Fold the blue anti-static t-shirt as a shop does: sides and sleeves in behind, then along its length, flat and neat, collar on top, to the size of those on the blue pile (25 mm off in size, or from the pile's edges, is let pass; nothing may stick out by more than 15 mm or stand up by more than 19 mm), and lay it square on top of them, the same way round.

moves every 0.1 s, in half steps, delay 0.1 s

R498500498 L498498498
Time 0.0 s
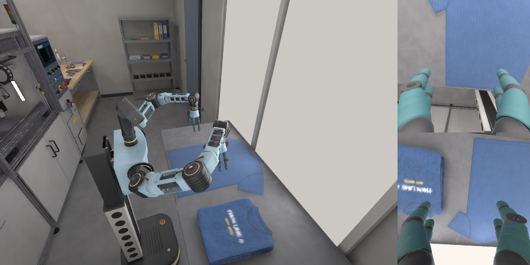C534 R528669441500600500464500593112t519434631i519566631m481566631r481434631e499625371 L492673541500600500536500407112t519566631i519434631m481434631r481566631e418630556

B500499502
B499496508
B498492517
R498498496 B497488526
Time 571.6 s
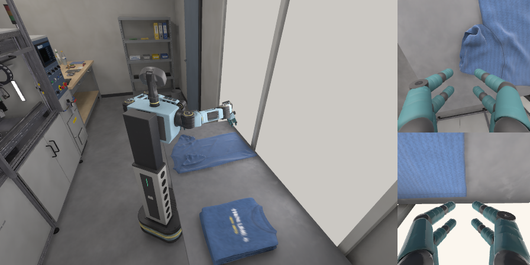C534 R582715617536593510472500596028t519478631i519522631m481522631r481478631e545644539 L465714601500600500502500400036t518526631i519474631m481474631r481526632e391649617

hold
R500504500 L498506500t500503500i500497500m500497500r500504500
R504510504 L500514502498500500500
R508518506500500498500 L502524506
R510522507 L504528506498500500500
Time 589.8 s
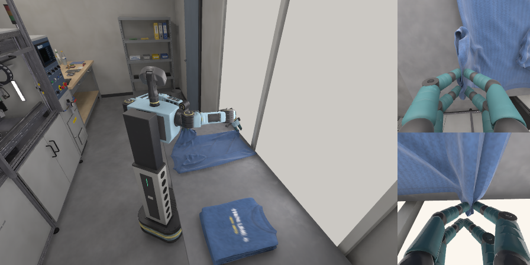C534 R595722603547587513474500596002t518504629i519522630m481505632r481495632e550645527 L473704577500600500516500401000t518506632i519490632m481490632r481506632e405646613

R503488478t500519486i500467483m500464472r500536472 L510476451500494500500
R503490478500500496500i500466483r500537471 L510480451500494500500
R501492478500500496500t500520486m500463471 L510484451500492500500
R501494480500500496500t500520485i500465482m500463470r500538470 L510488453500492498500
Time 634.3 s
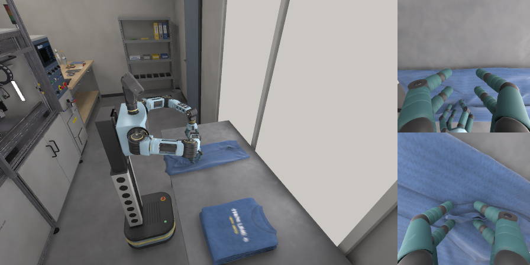C534 R494736516500600501428500431034t519475631i519525631m481525631r481476631e487652445 L488713561500600500596500527041t519529631i519472631m481471631r481528631e431656612

hold
Rm500500499 L500500498
Ri500499499
Rr500498501
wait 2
R500492496t500497500i500503500m500503500r500494501e500492504 L504494496
R500480496m500504501r500493501e502482500 L510490496
R500466496i500503501r500493501 L516486493
R500458498500502500500m500501500 L516484493
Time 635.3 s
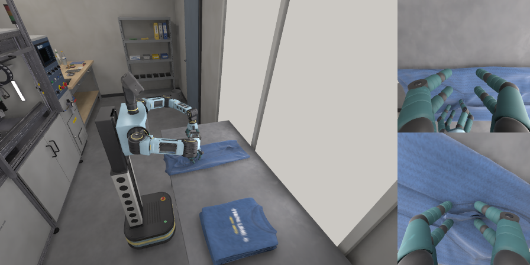C534 R495735516500600500427500431038t519472631i519527630m481528631r481471632e488650445 L489712561500600500596500527041t519529631i519472631m481471631r481528631e431656611

R502452498500508500500r500500499 L518482493
R508452498500512500500r500503499 L520482493
R516450495498516500500 L522480493
R526448497500518500500 L524478491
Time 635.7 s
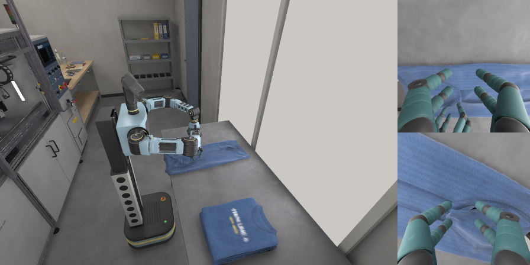C534 R496727515500600500424500435040t519472631i519528631m481528631r481470631e488647444 L493709560500600500596500527041t519529631i519472631m481471631r481528631e434655610

R536448494500520500500 L526478491
R540448494500522500500 L526478491
R542446494500522500500 L526478491
R540446496500522500500 L526476491
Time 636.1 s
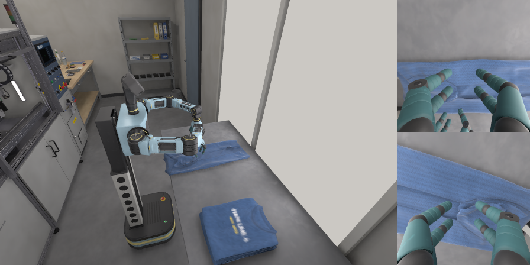C534 R502718515500600500417500445040t519472631i519528631m481528631r481472631e488643442 L498705559500600500596500527041t519529631i519472631m481471631r481528631e437654607

R540448496500520500500 L526476491
R540448496500520500500e500476510 L526476491
R538450498500518500500 L526476493
R538452498500518498500 L526478493
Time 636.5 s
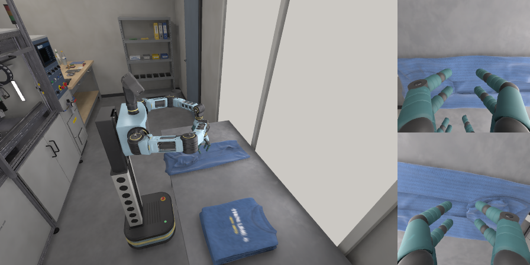C534 R510708514500600500410500456040t519472631i519528631m481528631r481472631e488640442 L502701557499600500596501527041t519529631i519472631m481471631r481528631e441652603

R536456498500518498500 L524480493
R536458498500518500500 L522480491
R532460498500516500500 L520480493
R530464501500514500500 L518482493
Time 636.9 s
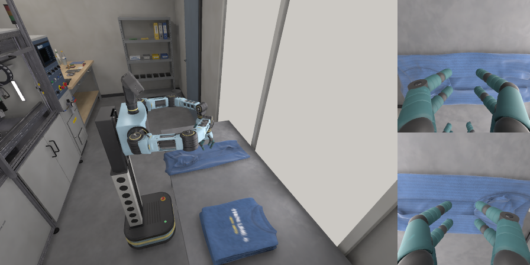C534 R516701514500600500406500465040t519472631i519528631m481528631r481472631e488636443 L507698556499600500596501527041t519529631i519472631m481471631r481528631e444650600

R526468501500512498500 L516484495
R522474501500510498500 L514488495
R514484499 L508492496
hold
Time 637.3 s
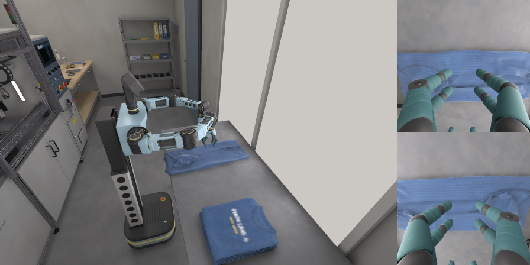C534 R521696514500600500404500472040t519472631i519528631m481528631r481472631e488634445 L510695555500600500596500527041t519529631i519472631m481471631r481528631e446648597

R500496498500502500500
hold
L498498500
hold
